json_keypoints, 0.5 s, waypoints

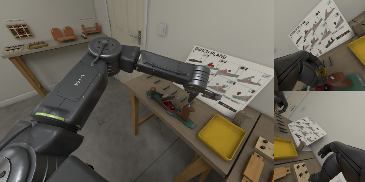R 431 -400 1041, 41 9 -91, 89 19 42, 52, tips 11 7 104, 18 72 105, 3 72 105, -8 31 50, -17 32 45. L 564 -27 1004, 4 -1 -100, -99 13 -4, 17, tips 12 -22 104, 21 -53 106, 5 -52 105, -9 -36 47, -18 -35 43. Base. Camera 127 36 1376, 66 35 -67, 47 -88 0
{"right": {"points": [382.0, -410.8, 1150.0, 399.3, -406.8, 1025.9, 463.4, -393.4, 1056.3], "thumb": [10.5, 7.2, 104.2], "index": [17.7, 72.1, 105.1], "middle": [3.4, 71.9, 105.3], "ring": [-8.1, 31.2, 50.1], "little": [-17.3, 31.6, 45.3]}, "left": {"points": [559.6, -25.7, 1123.5, 545.7, -24.2, 1002.9, 582.3, -29.0, 1004.3], "thumb": [12.4, -22.5, 104.3], "index": [20.7, -52.6, 105.5], "middle": [4.7, -51.5, 104.7], "ring": [-8.9, -35.8, 46.8], "little": [-18.4, -35.5, 42.9]}, "base": [0.0, 0.0, 0.000]}

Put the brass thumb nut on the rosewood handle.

{"right": {"points": [381.9, -410.4, 1149.9, 399.4, -406.5, 1026.0, 463.1, -393.1, 1056.1], "thumb": [10.8, 7.4, 104.1], "ring": [-8.3, 31.2, 49.7], "little": [-16.1, 31.5, 45.6]}, "left": {"points": [556.5, -32.5, 1112.9, 545.1, -30.4, 993.0, 567.2, -32.3, 992.9], "thumb": [14.6, -39.4, 99.3], "index": [18.6, -42.7, 102.7], "middle": [5.3, -46.0, 103.1], "ring": [-9.1, -36.0, 46.5], "little": [-18.0, -35.5, 43.0]}, "base": [-0.4, -0.7, 0.000]}
